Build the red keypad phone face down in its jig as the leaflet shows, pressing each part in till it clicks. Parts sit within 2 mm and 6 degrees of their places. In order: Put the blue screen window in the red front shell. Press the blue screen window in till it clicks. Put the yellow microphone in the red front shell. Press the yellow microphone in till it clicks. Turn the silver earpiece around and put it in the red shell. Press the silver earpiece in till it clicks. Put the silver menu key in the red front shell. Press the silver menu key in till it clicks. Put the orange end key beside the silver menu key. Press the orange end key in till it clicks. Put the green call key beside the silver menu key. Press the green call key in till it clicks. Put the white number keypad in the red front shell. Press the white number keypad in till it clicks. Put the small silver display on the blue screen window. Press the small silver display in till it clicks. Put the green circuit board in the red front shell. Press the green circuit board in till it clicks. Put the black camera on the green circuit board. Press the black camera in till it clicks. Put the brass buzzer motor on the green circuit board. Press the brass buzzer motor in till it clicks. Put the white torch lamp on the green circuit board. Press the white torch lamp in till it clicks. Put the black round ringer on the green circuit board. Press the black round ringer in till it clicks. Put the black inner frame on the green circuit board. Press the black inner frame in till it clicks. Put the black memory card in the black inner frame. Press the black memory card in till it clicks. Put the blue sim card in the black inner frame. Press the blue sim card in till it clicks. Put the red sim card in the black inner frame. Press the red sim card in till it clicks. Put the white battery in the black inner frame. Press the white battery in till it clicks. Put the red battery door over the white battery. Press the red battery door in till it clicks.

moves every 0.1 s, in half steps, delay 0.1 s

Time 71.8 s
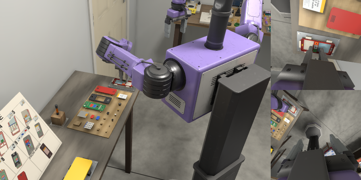C537 R554656569500600500582500558094e638597572 L490734576500600500404500527011e477642502

L500506500
L500508500
L499512498
L499516498
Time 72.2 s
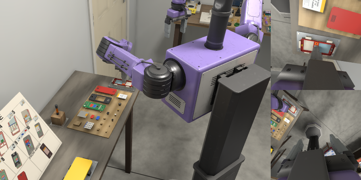C537 R554656569500600500582500558094e638597572 L490735577500600500404500527000e477643502

L499522498
L500524500
L500520500
hold
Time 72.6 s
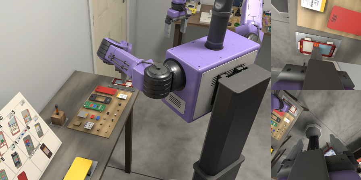C537 R554656568500600500582500558094e638597572 L490737576500600501404500527000e478644503

hold
hold
L500508500
L499496498
